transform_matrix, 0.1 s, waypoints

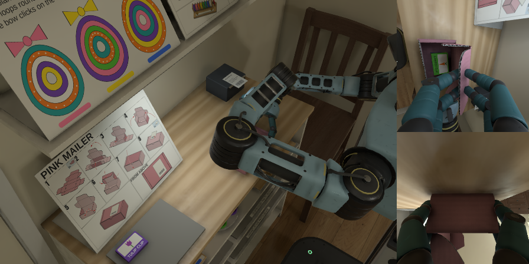R 460 -68 37, -3 82 -58, -100 -4 -1, 101, tips 19 -60 133, 19 58 133, -19 59 132, -19 -61 132. L 472 10 188, 46 2 -89, 89 5 46, 0, tips 19 10 129, 19 -6 130, -19 -7 130, -19 9 130. Base. Camera 46 809 1066, 41 -54 -73, -80 -60 -1
right matrix: 0.028 -0.999 -0.028 0.460 -0.576 -0.039 0.816 -0.068 -0.817 -0.007 -0.577 0.037; gripper: 0.101; thumb: 0.019 -0.060 0.133; index: 0.019 0.058 0.133; middle: -0.019 0.059 0.132; ring: -0.019 -0.061 0.132
left matrix: -0.049 0.889 0.455 0.472 0.999 0.046 0.018 0.010 -0.004 0.455 -0.890 0.188; gripper: 0.000; thumb: 0.019 0.010 0.129; index: 0.019 -0.006 0.130; middle: -0.019 -0.007 0.130; ring: -0.019 0.009 0.130
base: 0.000 0.000 0.000

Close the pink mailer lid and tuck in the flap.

right matrix: 0.022 -0.999 -0.024 0.460 -0.571 -0.032 0.820 -0.067 -0.821 -0.005 -0.571 0.034; gripper: 0.087; thumb: 0.019 -0.023 0.136; index: 0.018 0.003 0.130; middle: -0.020 0.021 0.134; ring: -0.020 -0.026 0.136
left matrix: -0.052 0.884 0.464 0.472 0.999 0.045 0.025 0.009 0.001 0.465 -0.885 0.186; gripper: 0.024; thumb: 0.019 0.023 0.130; index: 0.019 -0.023 0.130; middle: -0.019 -0.023 0.131; ring: -0.019 0.023 0.130
